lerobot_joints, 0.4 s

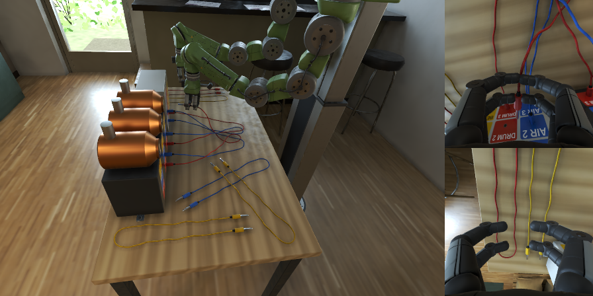R joints 15 4 58 49 123 143 12, 539 -320 97, -1 0 -100, -11 99 0, 33, tips 18 -24 131, 18 25 130, -18 24 131, -18 -25 130. L joints -28 7 43 65 116 152 41, 496 -22 96, 2 0 -100, 23 97 0, 0, tips 17 7 129, 18 -5 130, -18 -12 129, -18 11 129. Torso joints 710. Base. Camera 515 921 672, -14 -74 -66, -99 13 6
{"right_j1.pos": 14.8, "right_j2.pos": 3.7, "right_j3.pos": 57.5, "right_j4.pos": 48.9, "right_j5.pos": 123.2, "right_j6.pos": 143.2, "right_j7.pos": 12.5, "right_grip.pos": 26, "right_thumb_x.pos": 18.3, "right_thumb_y.pos": -24.2, "right_thumb_z.pos": 130.8, "right_index_x.pos": 18.4, "right_index_y.pos": 24.7, "right_index_z.pos": 130.2, "right_middle_x.pos": -18.4, "right_middle_y.pos": 24.3, "right_middle_z.pos": 130.7, "right_ring_x.pos": -18.4, "right_ring_y.pos": -24.7, "right_ring_z.pos": 130.4, "left_j1.pos": -28.3, "left_j2.pos": 6.8, "left_j3.pos": 43.3, "left_j4.pos": 65.5, "left_j5.pos": 115.7, "left_j6.pos": 152.1, "left_j7.pos": 41.4, "left_grip.pos": 0, "left_thumb_x.pos": 17.2, "left_thumb_y.pos": 6.6, "left_thumb_z.pos": 129.3, "left_index_x.pos": 18.4, "left_index_y.pos": -4.6, "left_index_z.pos": 130.5, "left_middle_x.pos": -18.4, "left_middle_y.pos": -11.7, "left_middle_z.pos": 128.9, "left_ring_x.pos": -18.4, "left_ring_y.pos": 10.8, "left_ring_z.pos": 128.6, "t1.pos": 710.0, "forward.pos": 0.0, "left.pos": 0.0, "turn_left.pos": 0.0}

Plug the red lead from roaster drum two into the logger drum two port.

{"right_j1.pos": 14.7, "right_j2.pos": 3.6, "right_j3.pos": 57.6, "right_j4.pos": 49.0, "right_j5.pos": 123.2, "right_j6.pos": 143.2, "right_j7.pos": 12.5, "right_grip.pos": 26, "right_thumb_x.pos": 18.3, "right_thumb_y.pos": -24.2, "right_thumb_z.pos": 130.8, "right_index_x.pos": 18.4, "right_index_y.pos": 24.9, "right_index_z.pos": 130.1, "right_middle_x.pos": -18.4, "right_middle_y.pos": 24.8, "right_middle_z.pos": 130.8, "right_ring_x.pos": -18.4, "right_ring_y.pos": -25.3, "right_ring_z.pos": 130.5, "left_j1.pos": -32.9, "left_j2.pos": 22.9, "left_j3.pos": 25.1, "left_j4.pos": 63.0, "left_j5.pos": 123.5, "left_j6.pos": 142.1, "left_j7.pos": 67.8, "left_grip.pos": 0, "left_thumb_x.pos": 18.3, "left_thumb_y.pos": -12.6, "left_thumb_z.pos": 113.2, "left_index_x.pos": 18.4, "left_index_y.pos": 25.6, "left_index_z.pos": 102.0, "left_middle_x.pos": -18.4, "left_middle_y.pos": 18.2, "left_middle_z.pos": 105.9, "left_ring_x.pos": -18.4, "left_ring_y.pos": -18.4, "left_ring_z.pos": 106.5, "t1.pos": 710.0, "forward.pos": -0.1, "left.pos": 0.1, "turn_left.pos": 0.0}
